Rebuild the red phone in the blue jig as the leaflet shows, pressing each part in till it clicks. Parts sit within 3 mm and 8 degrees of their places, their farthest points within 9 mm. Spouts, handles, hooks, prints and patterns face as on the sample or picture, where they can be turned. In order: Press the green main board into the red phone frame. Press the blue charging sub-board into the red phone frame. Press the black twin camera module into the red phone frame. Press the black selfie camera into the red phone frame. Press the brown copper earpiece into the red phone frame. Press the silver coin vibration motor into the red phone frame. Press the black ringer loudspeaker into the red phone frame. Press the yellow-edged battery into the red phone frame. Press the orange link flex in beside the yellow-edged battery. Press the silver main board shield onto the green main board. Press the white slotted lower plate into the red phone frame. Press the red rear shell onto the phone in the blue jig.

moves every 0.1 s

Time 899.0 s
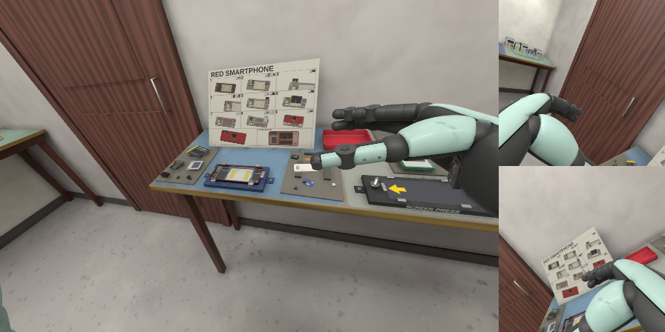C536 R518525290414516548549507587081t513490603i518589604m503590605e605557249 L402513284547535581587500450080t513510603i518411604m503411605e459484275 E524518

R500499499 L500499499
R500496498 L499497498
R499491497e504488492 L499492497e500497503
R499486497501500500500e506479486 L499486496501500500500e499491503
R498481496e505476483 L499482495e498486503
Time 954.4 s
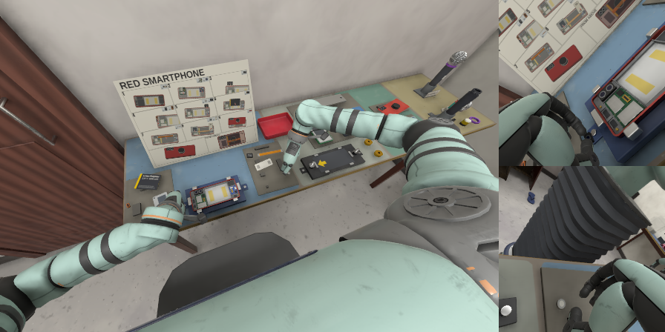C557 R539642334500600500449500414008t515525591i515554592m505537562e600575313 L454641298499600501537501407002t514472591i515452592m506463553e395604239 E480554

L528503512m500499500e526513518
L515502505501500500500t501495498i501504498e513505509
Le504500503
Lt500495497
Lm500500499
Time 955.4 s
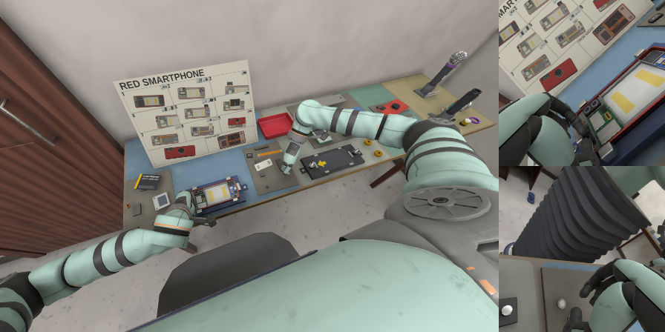C557 R539642335500600500449500414008t515525591i515554592m505537562e600575313 L459643300505599513536511407002t515472590i516452592m506462553e397606240 E480554

L499501499
L499500499
hold
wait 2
Lt500498499i500503499
Lt500499500i500501500
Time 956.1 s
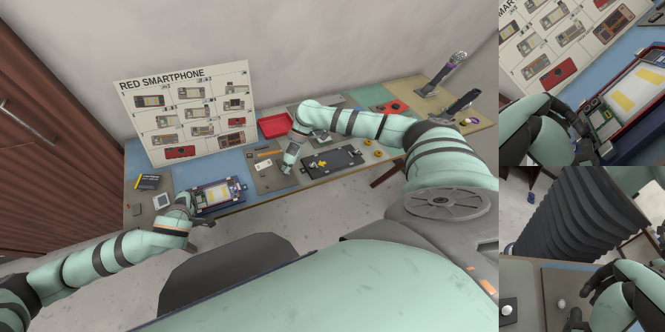C557 R539642335500600500449500414008t515525591i515554592m505537562e600575313 L458644300505599513536510407002t515472590i516452592m506462553e396605240 E480554

Lt500501500i500499500
Lt500502500i500498500
Lt500503500i500497500
Lt500502500i499496500m500501504
Lt500501500m500502506
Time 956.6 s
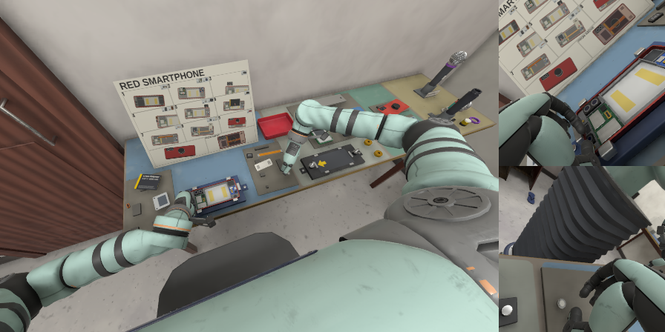C557 R539642335500600500449500414008t515525591i515554592m505537562e600575313 L458644300505599513536510407006t514474590i516449592m506462553e396605240 E480554

Lm500502506
L500497499t500499500m500500505
L500495499m500499504
L499495499
hold
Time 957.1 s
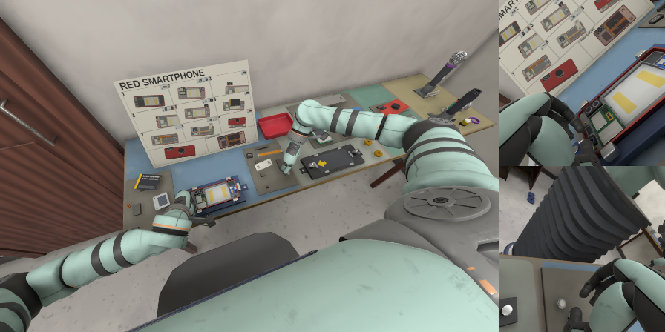C557 R539642335500600500449500414008t515525591i515554592m505537562e600575313 L458642300505599513536510407005t515474590i515447592m506463561e396605240 E480554

hold
L500499499
hold
L502499496499500500500t499506500i499495499
L505499490498501498500t499509500i499492499
L506501488498501497500
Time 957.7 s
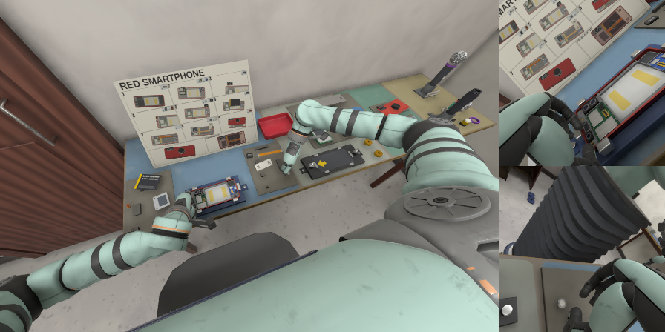C557 R539642334500600500449500414008t515525591i515554592m505537562e600575313 L460643298507599511535508407015t514480590i514442591m506463562e397606239 E480554

L505504489498501497500t500504500
L503505492498501498500e498499500
L501505497
L500506499
L500508499
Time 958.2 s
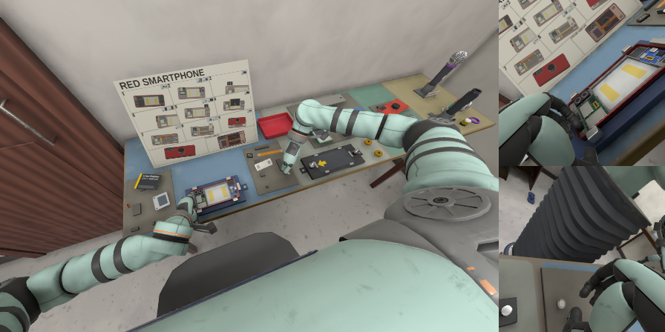C557 R539642335500600500449500414008t515525591i515554592m505537562e600575313 L461645296509599510535506406017t514482590i514440589m506463562e397606238 E480554

L500510498
L500513498i499498504
L500513498i499498505
hold
Li499498507
Li499497508
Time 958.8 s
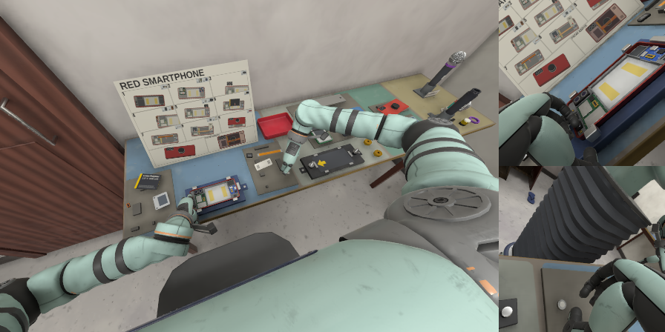C557 R538642335500600500449500414008t515525591i515554592m505537562e600575314 L461646297509599512535508407017t514482590i515441587m506463562e396606238 E480554

Li498497509
L501506497t500495500i499501506
L501496497i499501505
L497489498497506500500i500502503e490489505
L490484500499515501500t501500500i500500501e474470509
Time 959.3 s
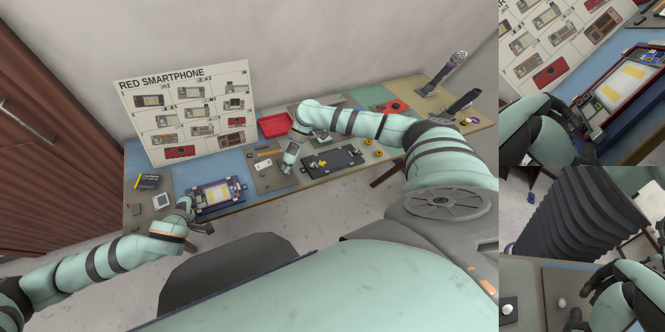C558 R538642334500600500449500414008t515525591i515554592m505537562e600575313 L460643295509599509528506404012t514478590i514442592m506463562e395605238 E480554

L484485500501523502500t500499499i500502499e465457506
L481491500502527503500t500497499i500504498m500500497e464451501
L480494501502529503500t500501500i500501500m500500501
L480495502501529503500t500499500i500502500m499500500
L481497502501529502500t500501501i500500501m500500502
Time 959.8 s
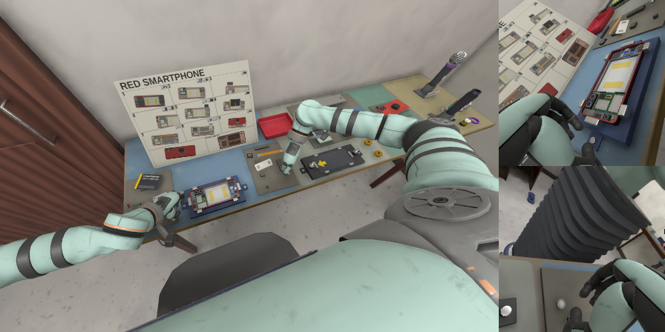C557 R539642335500600500449500414008t515525591i515554592m505537562e600575313 L450640297507599507476509403010t514477590i514444591m505463562e378580239 E480554

L481498502501530502500t500499500i500502500m500500501
L480498502501530502500t500500501i500500501
L480498503501529502500
L481499502501529502500i500499500e501448525
L482499502500529502500
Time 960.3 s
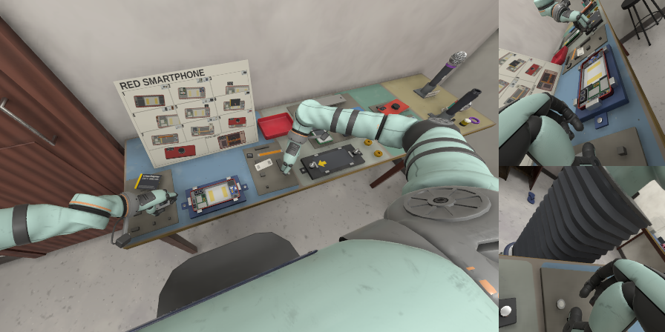C557 R539642335500600500449500414008t515525591i515554592m505537562e601575313 L440640298506600506427509432010t514477591i515444592m505463562e373556243 E480554

L481498504500529502500
L480497504501529503500t500500499
L479497503501529503500
L479498502500529503500e530478534
L480499502500530503500e519492522
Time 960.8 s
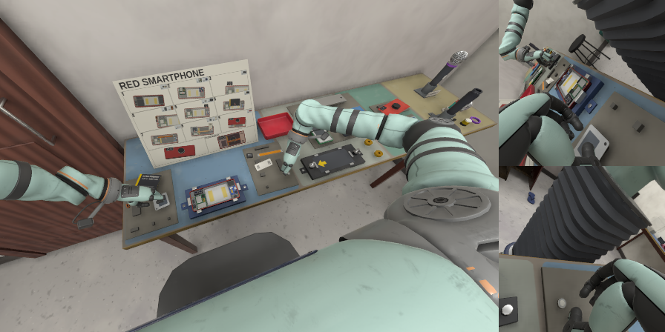C558 R539642334500600500449500414008t515525591i515554592m505537562e600575312 L428639299505600505402506481010t514476590i515444591m505463562e387532265 E480554

Re500502500 L480499501499530503500e512502514
L480499501499529503500e507507509
L481500501500529502500e504511507
L481501501500529502500e501516505
L481500501500530502500e501517505
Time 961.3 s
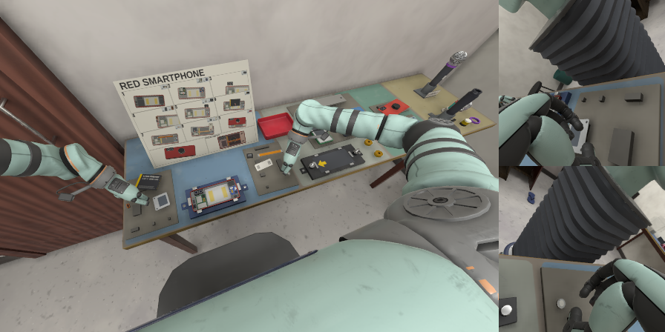C557 R539642334500600500449500414008t515525591i515554592m505537562e601575312 L417639301503600502407502537010t514477590i515444591m505463562e390536269 E480554

L481501501500529502500e502518506
L481501501499529502500e502519505
L482502502499529502500e504519506
L482506501500528502500e505520507
L487506500500520501500e505515506
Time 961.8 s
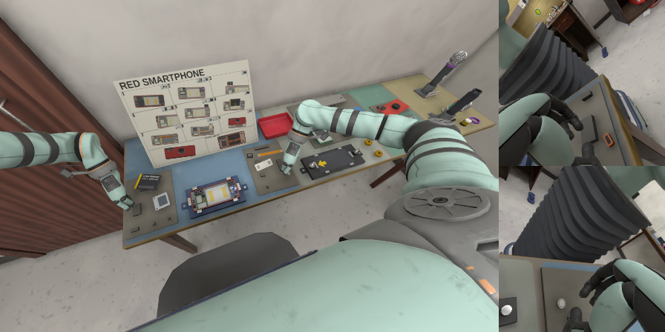C558 R539642334500600500449500414008t515525591i515554592m505537562e601575312 L407642302501600500439500579010t514477590i515444591m505463562e391545271 E480554

L494502500500509501500e504507504
hold
hold
L500499498500500500500
hold
hold
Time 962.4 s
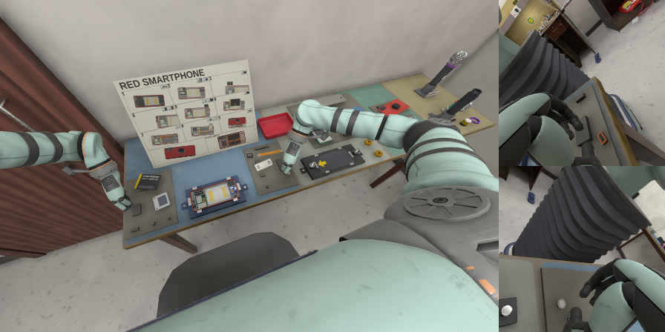C557 R539642334500600500449500414008t515525591i515554592m505537562e601575312 L406642302500600500443500582010t514477590i515444591m505463562e392547272 E480554

L498504497
L496509495e497511497
L496509496e497513497
L497508497e499512499
L499507498e501509500
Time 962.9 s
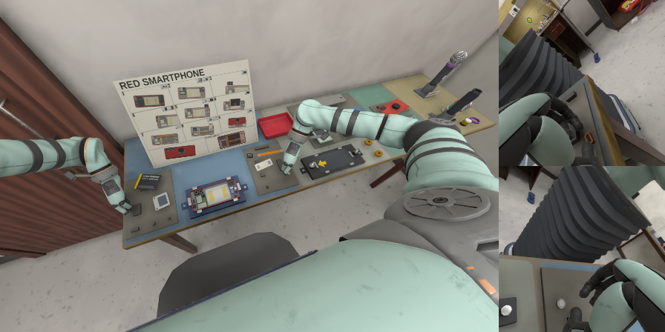C557 R539642334500600500449500414008t515525591i515554592m505537562e601575312 L405647301500600500443500582010t514477590i515444591m505463562e391551271 E480554

L500505499
L500502499
hold
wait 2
Lt500495500i500505500
hold
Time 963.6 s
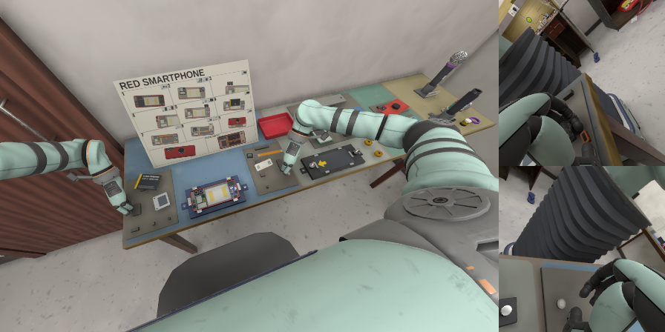C557 R539642334500600500449500414008t515525591i515554592m505537562e601575312 L405648301500600500443500582009t514476590i514445592m505463562e391553271 E480554

Li501505500
Li501505500
Lt500502499i500501499
Lt500500499i500503498m500500498
Lt501499499m500500497
